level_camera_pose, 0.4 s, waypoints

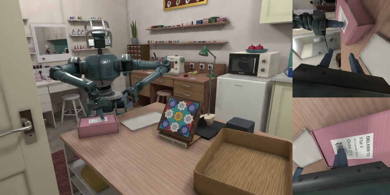R -302 468 1155, 23 97 7, -94 24 -25, 0. L -161 410 1238, -42 33 -84, 45 88 13, 50. Base. Camera 557, -1 29 96, 100 4 0
R425617539523597507406524475000 L460602559458533416545588513050 B500500500

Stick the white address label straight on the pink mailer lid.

R425618539523597507406524475000 L460603559457534416545589513050
